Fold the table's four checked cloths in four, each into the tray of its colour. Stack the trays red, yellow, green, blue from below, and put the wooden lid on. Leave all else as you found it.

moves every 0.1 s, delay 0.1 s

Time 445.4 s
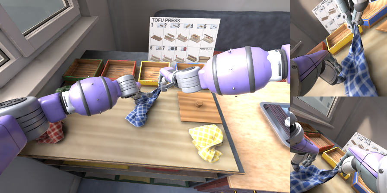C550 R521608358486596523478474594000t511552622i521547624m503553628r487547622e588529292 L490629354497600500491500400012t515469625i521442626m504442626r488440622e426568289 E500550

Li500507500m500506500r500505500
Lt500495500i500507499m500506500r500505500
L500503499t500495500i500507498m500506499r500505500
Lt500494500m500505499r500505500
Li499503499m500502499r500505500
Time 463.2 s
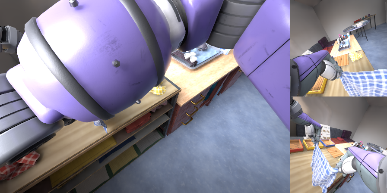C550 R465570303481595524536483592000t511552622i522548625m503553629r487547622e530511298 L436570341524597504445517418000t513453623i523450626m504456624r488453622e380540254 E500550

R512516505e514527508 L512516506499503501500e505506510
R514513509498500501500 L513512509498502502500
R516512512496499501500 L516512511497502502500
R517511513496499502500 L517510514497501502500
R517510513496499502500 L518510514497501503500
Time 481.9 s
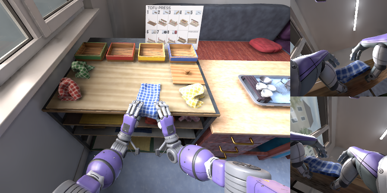C550 R515634340462511592501401513070t515504624i521589625m504589625r488590621e565598258 L496634341546511588499599488069t515495625i521411625m504411626r487410622e453605248 E500550

hold
R500499500
hold
hold
R500499498 L500500499
R500499497 L500500497
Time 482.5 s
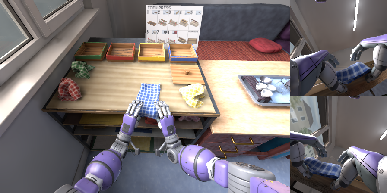C550 R515634339462511592501401513070t515504624i521589625m504589625r488590621e566598258 L496633340546511588499599488069t515495625i521411625m504411626r487410622e452605245 E500550

R501500496 L500500496
R501500495 L500499495
R500499494 L500499494
R500498494 L500499494
R500498494 L500499495
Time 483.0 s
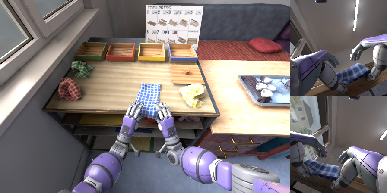C550 R515633337462511592501401513070t515504624i521589625m504589625r488590621e568598256 L496633338546511588499599488069t515495625i521411625m504411626r487410622e452606243 E500550

R500499495501499500500t500503500i500497500m500497500r500497500 L500498496t500499500i500503500m500503500r500503500
R500498496t500501500i500495500m500495500r500495500 L500498495t501494500i500506500m500505500r500505500
R500497496i500495500r500495500 L500498495t501502500
R500496496i500495500m500495500r500495500 L500496496i500505500m500505500r500505500
R500495496i500493500m500493500r500493500 L501495497i500507500m500507500r500507500
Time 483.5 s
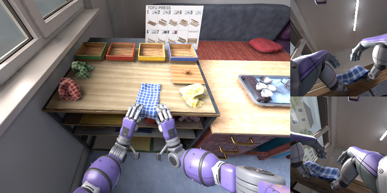C550 R515632334461511592501401512065t515505624i521584625m504585625r488585621e571598255 L496632336546511588499599488064t515495625i521416625m504416626r487415622e450607239 E500550

R500495497i500488500m500488500r500488500 L501495497i500512500m500512500r500512500
R500495497t500501500i500492500m500491500r500492500 L500495497i500501500m500502500r500506500
R500496497t500513499m500498499 L500495497t500487500i500504500m500502499r500504500
R500496498t500502500i500499500m500498500r500499500 L500496497t500500499i500502500m500503500r500502500
R500496498t500506500i500497500m500497500r500496500 L500496498t500496500i500505500r500505500
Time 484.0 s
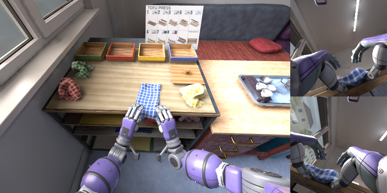C550 R515629333461511592501401512049t515511624i521574625m504575625r488575621e574597254 L496629334546511588499599488054t515492625i521424625m504423625r487425622e449607236 E500550

R500497499t500506500 L499497499t500495499i500505500m500505500
Rt500510500i500499500m500499500 Lt500488500m500503500
R500499500t501520497i500490498m500495498r500494500 L500500500t500488500
Rt500502500i500499500m500499500r499500500 Lt500495500i500503500m500502500r500502500
Rt500502500r500501500 Lt501480496i499513497m500508498r500507500
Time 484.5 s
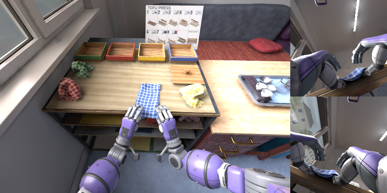C550 R515628332461511592501401512029t515525623i521567625m504569624r488569621e575597253 L496628334546511588499599488037t515482625i521430625m504429625r487429622e448607234 E500550

Rt500508499i500496500m500498500r500498500 Lt500498500i500499500m500501500r500499500
Rt500501500i500502500m500501500r500501500 Lt500495500i500502500m500502500r500501500
Rr500501500 Lt499505502i501492502m500496501r500496500
Rt500495501
Rt500497501
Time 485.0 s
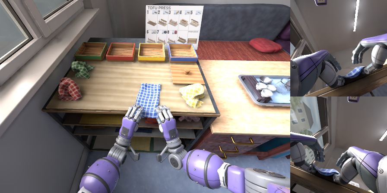C550 R515628332461511592501401512030t515525624i521569625m504570625r487570622e575597253 L496628334546511588499599488029t515476624i521432625m504431625r487431622e449607234 E500550

Li500499500
hold
Rt500503500i500498500m500497500r500497500 Lt500494500i500505500m500504500r500504500
R500502501t500505500i500496500m500496500r500495500 L500502500t500493500i500506500m500505500r500506500
R499503501t500505500m500496500 L501503501t500493500i500507500m500505500
R499502501t500505500i500496500m500496500r500495500 Lt500494500i500507500m500505500r500506500
Rt500504500i500496500m500496500r500495500 Lt500494500i500507500m500505500r500506500
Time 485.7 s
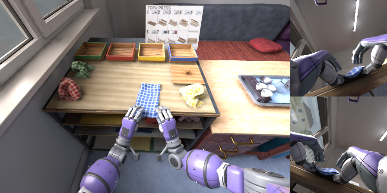C550 R515629333461511592501401512025t515527624i521567625m504567625r487567622e575597254 L496629334546511588499599488021t515471625i521435626m504434625r487435622e449607235 E500550

Rt500504500i500496500m500496500r500495500 Lt500494500i500507500m500505500r500506500
Rt500504500i500496500m500496500r500495500 Lt500494500i500507500m500506500r500506500
Rt500504500i500496500m500496500r500495500 Lt500494500i500507500m500505500r500506500
Rt500504500i500496500m500496500r500495500 Lt500494500i500507499m500506500r500506500
Rt500504500i500496500m500496500r500495500 Lt500494500i500508498m500506500r500506500
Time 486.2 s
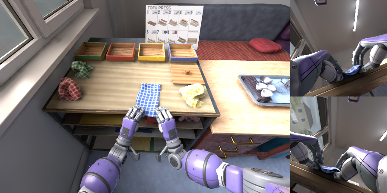C550 R515629333461511592501401512014t515533624i521561625m504561625r487559622e574597254 L496629334546511588499599488004t515463625i521445626m504442626r487443622e449607235 E500550

Rt500504500i500496500m500496500r500495500 Lt500492499m500506500r500506499
R500498501499501500500t500505500i500496500m500496500r500495500 L500498501498500500500m500506499r500506499
R500494501497501500500t499505500i500496500m500495500r500495500 L500494502497500500500t500496498i499503499m500507499
R500489502494500500500t499505500i500495500m500495500r500495500 L500489502495500500500t502484494i498510496m501504497
R501485503492500500500t500505500i500495500m500495500r500495500 L500485503492500500500t504468486i497519492m501508495
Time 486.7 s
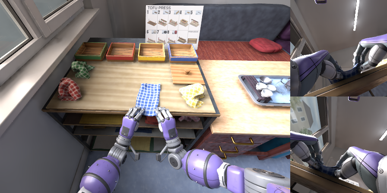C550 R515629333462512592501401513003t516538625i521556625m504556625r487553622e576597253 L496629334546513588499599486000t515461626i522448626m504449626r487451621e448607234 E500550

R501483504491500500500t500506500i500494500m500495500 L500483503491500500500t506454474i496527486m501511492
R500482504491500500500t500507499i500493499m500495500e522489500 L500481504491500500500t507454473i496528485
R500482504491500500500t500506498i500495499m500498499 L500482504491500500500
R500482504491500500500t502524491i499485494m500493496 L500482503491500500500
R500484503492500501500t505542480i497476489m501486493 L500484502492500500500
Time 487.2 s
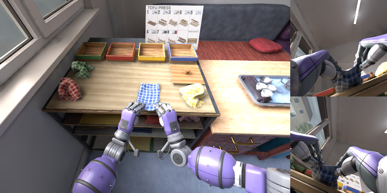C550 R515620335462527589501404529000t515539626i521553626m504551627r487547622e587592252 L496620336546526585499596471000t516459625i523448626m509448625r487453621e444607226 E500550

R500488502494500501500t507550473i496471485m502484492 L499488502494500500500
R501493502 L499493502
Rt507549472
R500499500m503483490
Ri496470484
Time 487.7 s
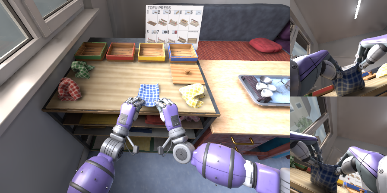C550 R515615336462534586502407538000t514541626i522553627m502551627r487547622e591589252 L496615337546534582499593462000t516459625i523448626m508448626r487453621e443607224 E500550

hold
hold
R501495503497500500500 L500494503497500501500
R501488506494500500500 L500487506494499501500
R501479509490500500500 L500479509490499501500
R501474511487501500500 L501475510487499501500
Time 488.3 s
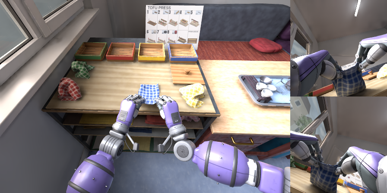C550 R515612337462539584502410543000t514541626i522554627m503551627r487547622e592588252 L496612338545539580499590457000t516459625i523448626m508448626r487453621e443607223 E500550

R501471512486500500500 L501471512486500501500
R500471513486500500500 L500471513486500501500
R500471514486500500500e510480517 L500471514486500501500
R500472514486500500500 L500472514486499501500
R501474514486500500500 L501474514487500501500
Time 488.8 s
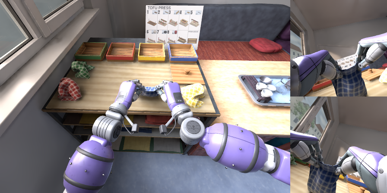C550 R516598344462558572503423563000t514541626i522554627m503551627r487547622e598581256 L497598345544558569497577436000t516458625i523447626m508448626r487453621e447608229 E500550

R501475515487500500500 L501474515487500501500e502496534
R500474516488499500500 L500473516488501501500e494493542
R500475517488499499500 L500475517489501502500e488489544
R501475517488499499500 L501476517489501502500e486485546
R501474518489499500500 L500475518489501501500e485480548
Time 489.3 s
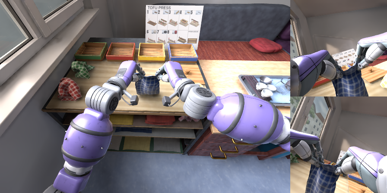C550 R516585351462572558501438579000t514541626i522554627m503551627r487547622e601569267 L497585352543572554495562422000t516458625i523447626m508448626r487453621e447605247 E500550

R501476518489498500500 L500475518489501501500e485477548
R500475519489498500500 L500474519489502501500e486473547
R500475518489499500500 L500475518489502501500e487469544
R501475517489499499500 L500475517489501501500e489467541
R501474516489499499500 L500474517490501502500e495467538
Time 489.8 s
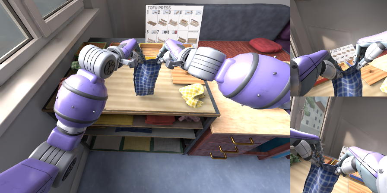C550 R516574359461581543499453588000t514541626i522554627m503551627r487547622e600554278 L497574360543581539492547412000t516458625i523447626m509447626r487453621e440592271 E500550

R501474516490499499500 L501474516491502502500e497466535
R500474515490499499500 L501473515491502502500e496463532
R501474515491498499500 L500474515491501502500e499464529
R500479512492498499500 L500479512493501501500
R501485508494499499500 L501485508495501501500
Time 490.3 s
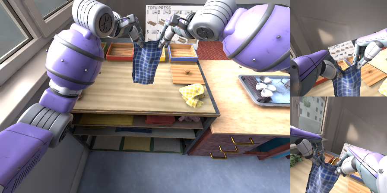C550 R517560367461589526496470595000t514542626i522554627m503551627r487547622e596541286 L498560368540589523489529405000t516458625i523447627m509447626r487453621e438574288 E500550

R500491504 L500491504497500501500
L500496501499500500500
R500500500
hold
hold
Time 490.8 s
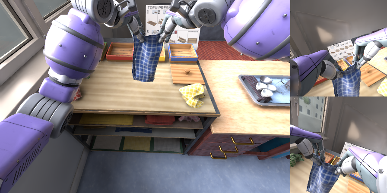C550 R516557369462590522495474597000t514542626i522554627m503551627r487547622e593537288 L498557370540590519488526404000t516458625i523447627m509447626r487453621e440569292 E500550

hold
hold
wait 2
B502499500
B509495498
L500501501 B521489496
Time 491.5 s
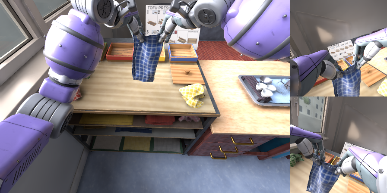C550 R516557369462590522495474596000t514542626i522554627m503551627r487547622e594537288 L498557370540590519488526404000t516458625i523447627m509447626r487453621e440569292 E500550

B535481494
B545475493
B552471492
B554470491
B552471492
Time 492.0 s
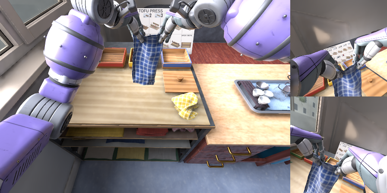C550 R516557369462590522495474596000t514542626i522554627m503551627r487547622e592537285 L498557370540590519488526404000t516458625i523447627m509447626r487453621e438569289 E500550

B546474493
B536480494
B522487496
B509495498
L498497497500500500500 B501499500
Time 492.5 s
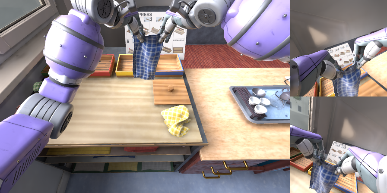C551 R516557369462590522495474597000t514542626i522554627m503551627r487547622e593537287 L498557370540590519488526404000t516458625i523447627m509447626r487453621e439569291 E500550

L498498498 B500500500
B502499500
B504498499
B505498499
B505497499
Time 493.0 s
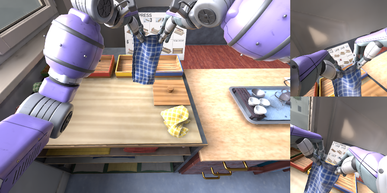C550 R516557369462590522495474596000t514542626i522554627m503551627r487547622e593537288 L498557370540590519488526404000t516458625i523447627m509447626r487453621e440569292 E500550

B506497499
B507496499
B508496499
B508496499
B508495499
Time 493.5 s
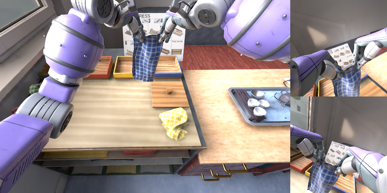C550 R516557369462590522495474596000t514542626i522554627m503551627r487547622e593537287 L498557370540590519488526404000t516458625i523447627m509447626r487453621e440569292 E500550

B508495499
B509495498
B510495498
B510494498
B510494499
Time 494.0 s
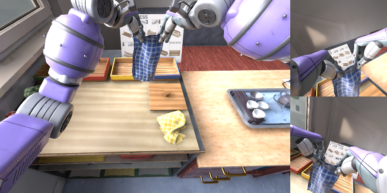C550 R516557369462590522495474596000t514542626i522554627m503551627r487547622e593537287 L498557370540590519488526404000t516458625i523447627m509447626r487453621e440569292 E500550

B510495499
B510495498
B509495498
B509495498
B509495499
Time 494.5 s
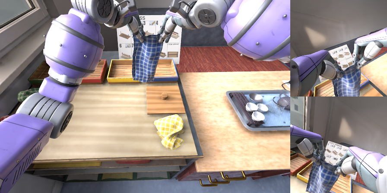C550 R516557369462590522495474596000t514542626i522554627m503551627r487547622e593537287 L498557370540590519488526404000t516458625i523447627m509447626r487453621e440569292 E500550

B509495499
B508495499
B507496499
B507497499
B506497499
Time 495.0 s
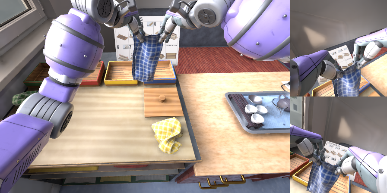C550 R516557369462590522495474596000t514542626i522554627m503551627r487547622e593537287 L498557370540590519488526404000t516458625i523447627m509447626r487453621e440569292 E500550

B505497499
B504497499
B503498499
B502499500
B502500500
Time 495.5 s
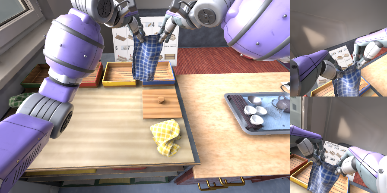C550 R516557369462590522495474596000t514542626i522554627m503551627r487547622e593537288 L498557370540590519488526404000t516458625i523447627m509447626r487453621e440569292 E500550

hold
hold
hold
B501499500
hold
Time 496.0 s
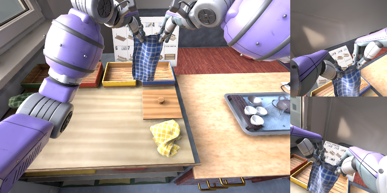C550 R516557369462590522495474596000t514542626i522554627m503551627r487547622e594537288 L498557370540590519488526404000t516458625i523447627m509447626r487453621e440569292 E500550

B502499500
B502499499
B502498499
B502498500
B503498500
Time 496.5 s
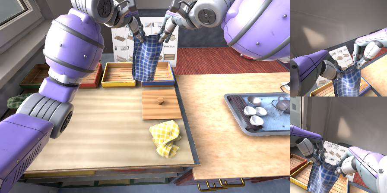C550 R516557369462590522495474596000t514542626i522554627m503551627r487547622e594537288 L498557370540590519488526404000t516458625i523447627m509447626r487453621e440569292 E500550

B503499500
B503499499
B503498499
B504498499
B504498500
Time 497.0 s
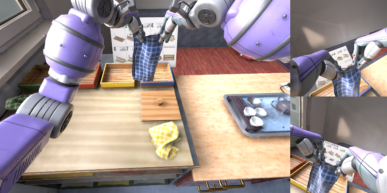C550 R516557369462590522495474596000t514542626i522554627m503551627r487547622e594537288 L498557370540590519488526404000t516458625i523447627m509447626r487453621e440569292 E500550

B505498500
B505497499
B505497499
B504497499
B504497499
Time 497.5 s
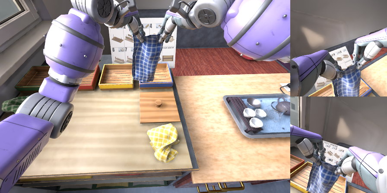C550 R516557369462590522495474596000t514542626i522554627m503551627r487547622e593537287 L498557370540590519488526404000t516458625i523447627m509447626r487453621e440569292 E500550

B505497499
B496503501
B488506502
B488506502
hold
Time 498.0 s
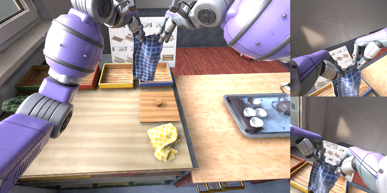C551 R516557369462590522495474597000t514542626i522554627m503551627r487547622e594537288 L498557370540590519488525404000t516458625i523447627m509447626r487453621e440569293 E500550

hold
hold
hold
hold
hold
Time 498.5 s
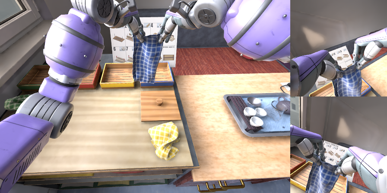C550 R516557369462590522495474596000t514542626i522554627m503551627r487547622e594537288 L498557370540590519488526404000t516458625i523447627m509447626r487453621e440569292 E500550

hold
hold
hold
hold
hold
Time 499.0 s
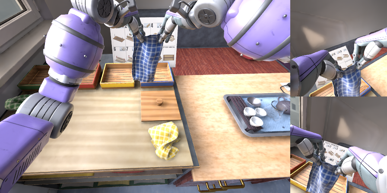C550 R516557369462590522495474596000t514542626i522554627m503551627r487547622e594537288 L498557370540590519488526404000t516458625i523447627m509447626r487453621e440569292 E500550

hold
L500500500
hold
hold
hold
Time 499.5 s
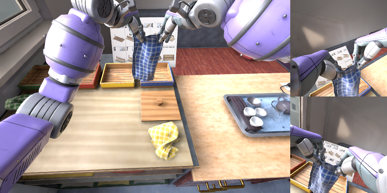C550 R516557369462590522495474596000t514542626i522554627m503551627r487547622e594537288 L498557370540590519488526404000t516458625i523447627m509447626r487453621e440569292 E500550

hold
hold
hold
hold
hold
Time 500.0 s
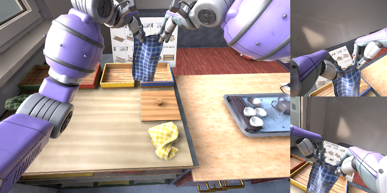C550 R516557369462590522495474596000t514542626i522554627m503551627r487547622e594537288 L498557370540590519488526404000t516458625i523447627m509447626r487453621e440569292 E500550

hold
hold
hold
R500499500 L500499500
Re500503501 Le500502503
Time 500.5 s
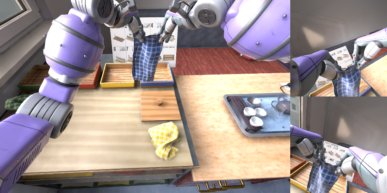C550 R516557369462590522495474596000t514542626i522554627m503551627r487547622e594537288 L498557370540590519488526404000t516458625i523447627m509447626r487453621e440569292 E500550

R500499500e500506502 L500499500e501505505
Re500508503 Le501507507
R500497500e500507503 L500497500e502506508
Re500509504 Le502507509
Re499511504 Le502508509
